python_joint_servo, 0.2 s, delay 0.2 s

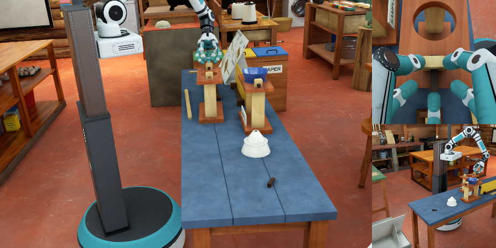R joints -9 43 104 -37 63 -66, 511 -64 251, -27 -58 -77, -27 81 -52, 45, tips 0 -31 147, 30 -10 146, 18 25 146, -18 25 147, -29 -9 146. Torso joints 887. Base. Camera -262 -1728 713, 32 86 -40, 92 -38 -7
arm.servo_j([-0.156, 0.758, 1.812, -0.645, 1.098, -1.154])
arm.gripper.move(0.045)
arm.move_thumb(0.000, -0.031, 0.147)
arm.move_index(0.030, -0.010, 0.146)
arm.move_middle(0.018, 0.025, 0.146)
arm.move_ring(-0.018, 0.025, 0.147)
arm.move_little(-0.029, -0.009, 0.146)
torso.move(0.887)
base.move(0.000, 0.000, 0.000)

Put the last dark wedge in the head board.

arm.servo_j([-0.126, 0.740, 1.849, -0.671, 1.074, -1.155])
arm.gripper.move(0.046)
arm.move_index(0.030, -0.009, 0.146)
arm.move_little(-0.029, -0.010, 0.146)
